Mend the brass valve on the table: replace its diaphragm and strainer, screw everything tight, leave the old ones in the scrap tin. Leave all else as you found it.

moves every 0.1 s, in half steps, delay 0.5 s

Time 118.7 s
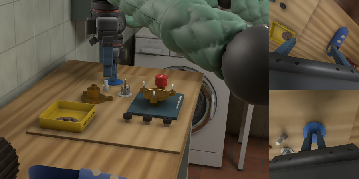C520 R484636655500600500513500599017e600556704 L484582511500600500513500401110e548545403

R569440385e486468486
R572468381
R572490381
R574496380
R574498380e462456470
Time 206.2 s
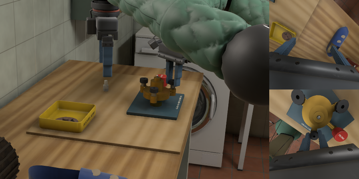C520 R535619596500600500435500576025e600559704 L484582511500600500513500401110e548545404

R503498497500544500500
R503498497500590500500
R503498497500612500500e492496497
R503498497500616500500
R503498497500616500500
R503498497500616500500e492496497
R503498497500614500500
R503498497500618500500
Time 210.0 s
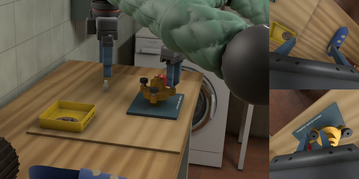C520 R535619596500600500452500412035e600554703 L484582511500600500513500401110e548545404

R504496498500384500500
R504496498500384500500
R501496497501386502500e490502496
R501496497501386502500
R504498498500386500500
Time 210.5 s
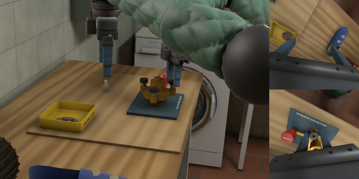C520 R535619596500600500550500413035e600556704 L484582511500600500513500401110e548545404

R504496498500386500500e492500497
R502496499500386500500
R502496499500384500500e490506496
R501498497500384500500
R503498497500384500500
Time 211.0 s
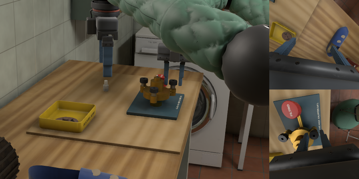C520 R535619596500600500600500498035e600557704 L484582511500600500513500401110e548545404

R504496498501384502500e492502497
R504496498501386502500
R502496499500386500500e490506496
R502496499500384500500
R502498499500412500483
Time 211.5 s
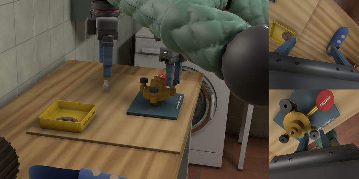C520 R535619596500600500555500583035e600558704 L484582511500600500513500401110e548545404

R503496497500494500500
R503496497500572500500e492496497
R504496498500610500500
R506498498500614500500
R506498498500618500500e491498495
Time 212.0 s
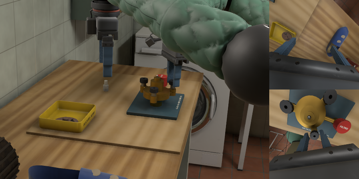C520 R535619596500600500457500590035e600559704 L484582511500600500513500401110e548545404

R505498496500618500500
R505498496500616500490
R505498496500614500500e491494495
R505498496500616500500
R505498496500616500500
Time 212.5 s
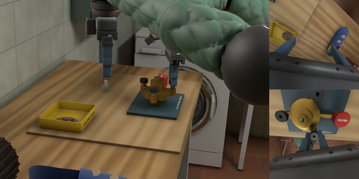C520 R535619596500600500503500600025e600558704 L484582511500600500513500401110e548545403

R504498494500618500500e489494494
R504498494500616500500
R502498495498616501500
R502498495498614501500
R502498495498618501500e494496496
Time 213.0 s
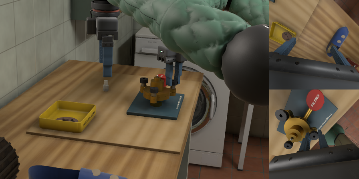C520 R535619597500600500587500550025e600558704 L484582511500600500513500401110e548545403

R502498495498618501500
R502498495498618501500e494496496
R500498496499616503500
R500498496501618502500e492496497
R500498496501616502500
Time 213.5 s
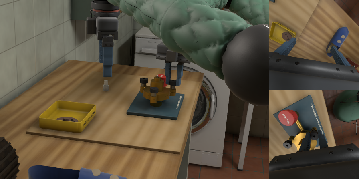C520 R535619597500600501588500453024e600556704 L484582511500600500513500401110e548545403

R500498496501616502500
R501498497501616502500e494490496
R501498497501618502500
R501498497501616502500e492496497
R501498497501614502500
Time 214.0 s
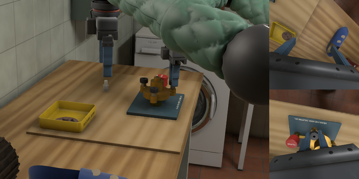C520 R535619596500600500505500400024e600555704 L484582511500600500513500401110e548545403

R501498497500612500500
R501498497500578500500e491494495
R502498499500538500500
hold
hold
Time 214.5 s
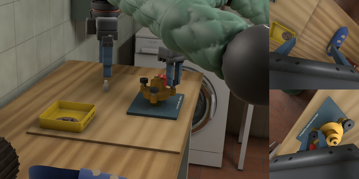C520 R535619596500600500418500443024e601554703 L484582511500600500513500401110e548545403

R502498499500454500510
R504498498500408500500
R504498498500386500500e490504496
R504496498500386500500
R501496497500386500500
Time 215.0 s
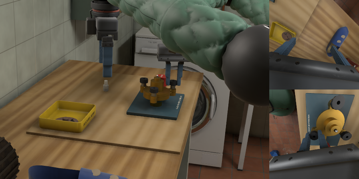C520 R535619596500600500400500496024e601553703 L484582511500600500513500401110e548545404

R501496497501384502500e490502496
R503496497501384502500
R504496498500388500500
R502496499500386500500e490506496
R502498499500386500500
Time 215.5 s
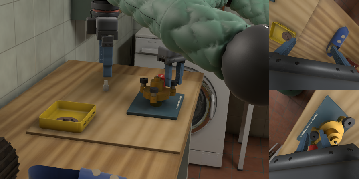C520 R535619596500600500427500432034e601554704 L484582511500600500513500401110e548545404

R502498499502384499500
R504496498502386499500e490500498
R504496498500386500500
R504496498500386500500
R502496499500386500500e490504496
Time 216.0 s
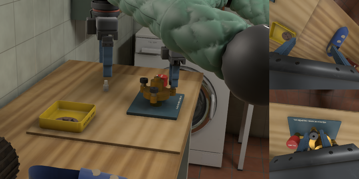C520 R535619596500600500519500402034e600555704 L484582511500600500513500401110e548545404

R501498497500386500500
R501498497500384500500
R504496498500384500500
R504496498500384500500e494506500
R504496498500384500500
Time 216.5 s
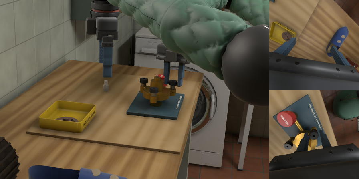C520 R535619596500600500594500466034e600556704 L484582511500600500513500401110e548545404

R502498499500386500500
R501496497500388500500e490502498
R501496497500384500500
R504496498500384500500
R504498498500384500500e493504499
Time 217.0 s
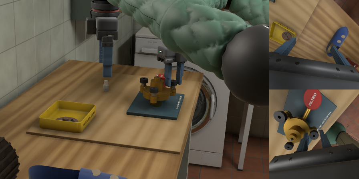C520 R535619596500600500578500562034e600557704 L484582511500600500513500401110e548545404

R504498498500386500483
R502498499500442500500
R502496499498532501500
R503496497498592501500e494498496
R503496497500610500500
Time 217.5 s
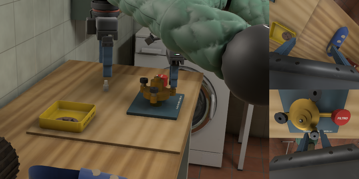C520 R535619596500600500488500599034e599558704 L484582511500600500513500401110e548545404

R503496497500614500500e492496497
R503496497500616500490
R503496497500614500500
R503496497500616500500e495494498
R503496497500616500500
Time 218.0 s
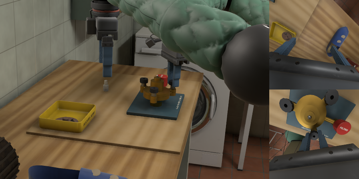C520 R535619596500600500472500596025e600559704 L484582511500600500513500401110e548545403

R503496497500616500500e491496495
R503496497500614500500
R503496497500614500500e491496495
R503496497500614500500
R503496497500616500500
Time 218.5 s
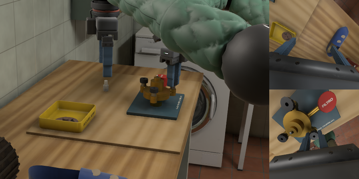C520 R535619596500600500567500575024e600558704 L484582511500600500513500401110e548545403

R503496497500614500500e491492495
R503496497500614500500
R503496497500614500500e491496495
R503496497500616500500
R503496497500616500500
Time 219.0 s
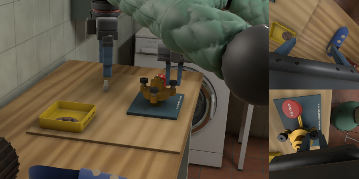C520 R535619596500600500598500482024e600557704 L484582511500600500513500401110e548545403

R503496497500614500500e491492495
R503496497500616500500
R503496497500616500500e491494495
R503496497500614500500
R503496497500614500500e491492493
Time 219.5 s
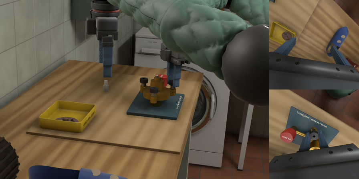C520 R535619596500600500536500407024e600556704 L484582511500600500513500401110e548545403

R503496497500614500500
R503496497500616500500e491492495
R503496497500588500510
R503496497500506500500
R503496497500428500500e489502494
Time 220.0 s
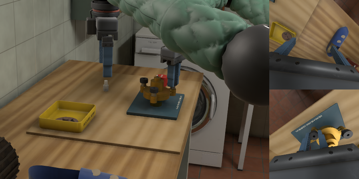C520 R535619596500600500439500421024e601555704 L484582511500600500513500401110e548545403

R503496497500392500500
R502496499500388500500
R502496499500386500500e490504496
R502496499500386500500
R504498498500384500500
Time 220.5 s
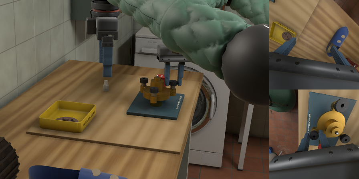C520 R535619596500600500402500480034e601553703 L484582511500600500513500401110e548545403

R502496499500384500500e493502499
R504496498500384500500
R502498499500386500500
R502498499501386502500e489504494
R501496497501386502500
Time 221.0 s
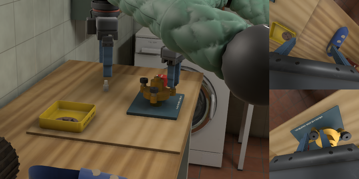C520 R535619596500600500463500407034e600555704 L484582511500600500513500401110e548545404

R504496498500384500500
R504496498502384499500e490500498
R504496498500386500500
R503498497500386500500
R501496497500384500500e490502498
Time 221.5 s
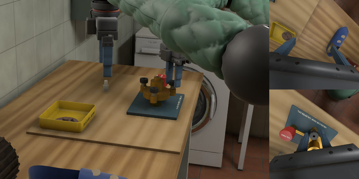C520 R535619596500600500560500420034e600556704 L484582511500600500513500401110e548545404

R502496499501384502500
R502496499500386500500
R504498498500384500500e490506496
R503498497500384500500
R504498498500384500500
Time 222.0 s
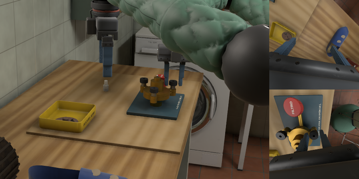C520 R535619596500600500600500509034e600557704 L484582511500600500513500401110e548545404

R502496499500386500500
R502496499500388500500e493504499
R501496497500388500500
R504496498500390500500
R504496498500422500500
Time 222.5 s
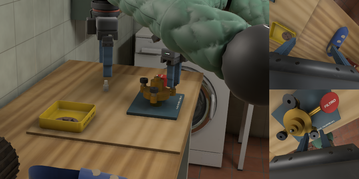C520 R535619596500600500544500590034e600559704 L484582511500600500513500401110e548545404

R504498498500464500500
hold
hold
hold
hold
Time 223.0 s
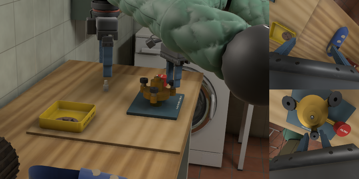C520 R535619596500600500447500585034e600559704 L484582511500600500513500401110e548545404

R502496499
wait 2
R504496498501546502483e493506499
R504496498501590502500
R502498499500614500500
R501498497500614500500
R501498497500614500500e493498499
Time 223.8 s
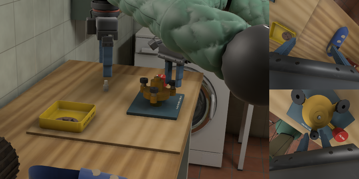C520 R535619596500600500435500576034e600559704 L484582511500600500513500401110e548545404

R501498497500614500500
R502498499500616500490
R502498499501614502500e495494498
R502498499501614502500
R502498499500616500500
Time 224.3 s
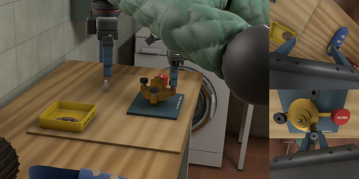C520 R535619596500600500509500600025e600558704 L484582511500600500513500401110e548545404

R502498499500614500500e491496495
R502498499501616502500
R504498498501616502500
R504498498501616502500e495494498
R504498498500616500500
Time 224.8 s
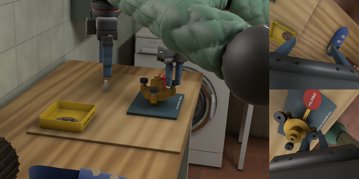C520 R535619596500600500585500553025e600558704 L484582511500600500513500401110e548545404

R504498498500616500500
R504498498500614500500e491494495
R504498498500616500500
R504498498500616500500
R504498498500616500500e491496493
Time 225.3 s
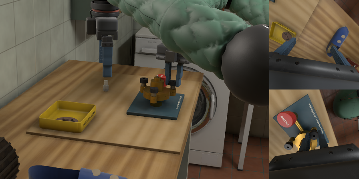C520 R535619596500600500584500446025e600557704 L484582511500600500513500401110e548545404

R504498498500616500500
R504498498500614500500
R504498498500614500500e493488494
R504498498500616500500
R503498497500614500500e492494497
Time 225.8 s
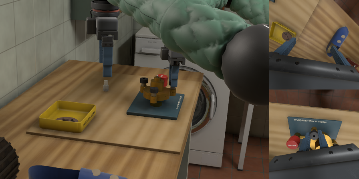C520 R535619596500600500498500400025e600555704 L484582511500600500513500401110e548545404

R503498497500614500510
R503498497500558500500
R503498497500470500500e490500496
R503498497500408500500
R503498497500388500500
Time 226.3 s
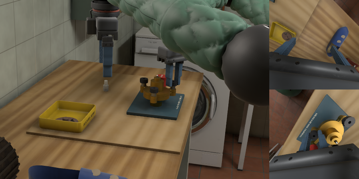C520 R535619597500600500414500449025e601554704 L484582511500600500513500401110e548545404

R503498497500380500500e490504496
R504496498500380500500
R504496498500386500500
R502496499500386500500e490502496
R502496499500386500500
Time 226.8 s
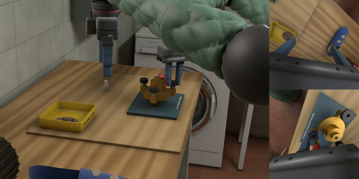C520 R535619597500600500414500448025e601554704 L484582511500600500513500401110e548545404

R502498499500384500500e490506498
R504498498501384502500
R504498498501386502500
R503496497500386500500e490502496
R501496497502386499500
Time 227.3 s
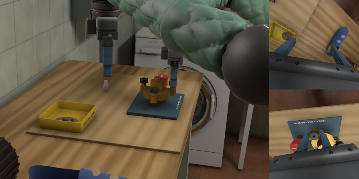C520 R535619596500600500501500400035e601555704 L484582511500600500513500401110e548545404

R502496499502386499500
R502496499500384500500e493502499
R504496498500386500500
R504498498500386500500e490506498
R501496497500384500500
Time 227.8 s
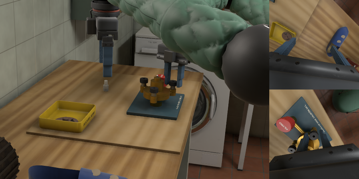C520 R535619596500600500586500449035e600557704 L484582511500600500513500401110e548545404

R501498497500384500500
R502496499500386500500e493504499
R504496498500384500500
R504498498500386500500
R504496498500384500500e493502499
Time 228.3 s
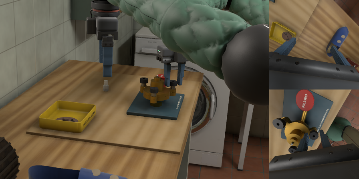C520 R535619596500600500589500546035e600558704 L484582511500600500513500401110e548545404

R502496499500386500500
R502496499500384500500
R501498497500398500500e490504498
R503498497500440500500
R504498498500480500500
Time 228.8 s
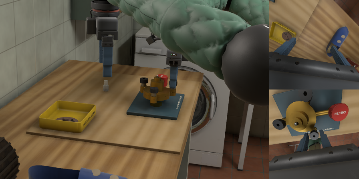C520 R535620596500600500507500600035e600558704 L484582511500600500513500401110e548545404

hold
hold
R501496497500546500465
R501496497500590500500
R501496497501612502500
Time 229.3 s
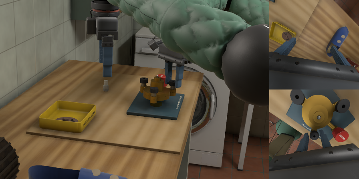C520 R535619596500600500435500576035e599560704 L484582511500600500513500401110e548545404

R504496498501614502500e495498498
R504496498500616500500
R504496498500614500500
R503496497501616502500e492496497
R503496497501614502500
